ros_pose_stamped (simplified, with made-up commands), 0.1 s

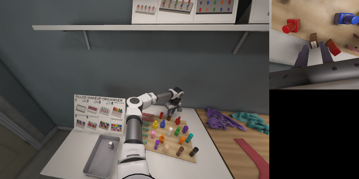R 807 -247 99, 0 0 -100, -41 91 0, 30. Base. Camera 258 9 712, 82 8 -57, 10 -99 0
pose: {position: {x: 0.8073, y: -0.2472, z: 0.0991}, orientation: {x: 0.211, y: -0.978, z: 0.002, w: 0.000}}
gripper: {position: 0.0303}
base: {forward: 0.0000, left: 0.0000, turn_left: 0.000}

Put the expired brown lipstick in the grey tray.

pose: {position: {x: 0.8072, y: -0.2471, z: 0.0802}, orientation: {x: 0.219, y: -0.976, z: 0.002, w: -0.003}}
base: {forward: -0.0002, left: 0.0001, turn_left: 0.000}
